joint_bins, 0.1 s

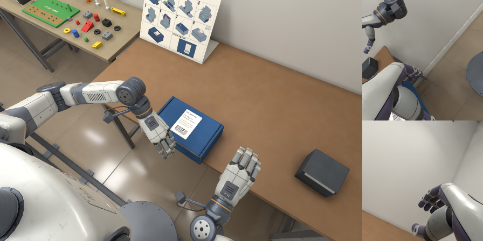R joints 42 76 -96 142 -65 -81 116, 438 -252 991, 89 3 -45, 46 -4 89, 35, tips 15 22 124, 21 72 125, 4 72 125, -12 72 121, -27 74 109. L joints 48 34 -60 118 83 -78 -36, 367 23 891, 0 1 -100, 30 95 1, 96, tips 15 12 123, 21 -106 124, 4 -106 125, -12 -107 122, -28 -103 103. Torso joints 686. Base. Camera 177 -250 1588, 40 31 -86, 55 -83 -5

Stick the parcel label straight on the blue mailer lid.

128 128 128 128 128 128 128 93 128 128 128 128 128 128 128 128 128 128 128 128 128 128 128 126 124 124 123 123 131 122 255 128 128 128 128 128 128 128 128 128 128 128 128 128 128 128 128 128 128 128
